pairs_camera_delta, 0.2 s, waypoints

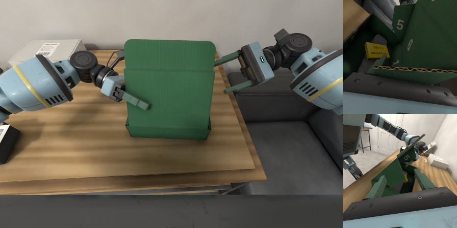R 149 -109 428, -94 35 1, -34 -93 13, 77. L -72 -37 451, 87 49 6, -12 32 -94, 70. Base. Head 0 55. Camera 1285, 0 -57 -82

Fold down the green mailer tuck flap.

R: position x=-1 y=-8 z=-9 rotation rx=+22.0 ry=-7.8 rz=+3.6 grip=-26 | L: position x=+1 y=+4 z=+0 rotation rx=+0.0 ry=+0.6 rz=+0.1 grip=-10 | base forward=+0 left=+0 turn_left=+0.0 | head pan=-0.1 tilt=+0.0
